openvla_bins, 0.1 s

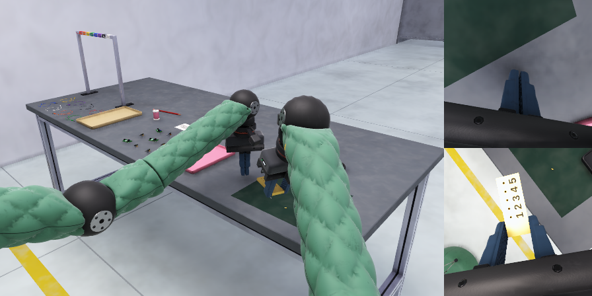R 120 90 801, -13 67 73, 94 -16 31, 30. L 70 69 1116, 4 92 39, -100 6 -5, 1. Camera 550, -2 -91 -41

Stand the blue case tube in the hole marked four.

128 128 128 128 128 128 0 128 123 116 120 125 116 0
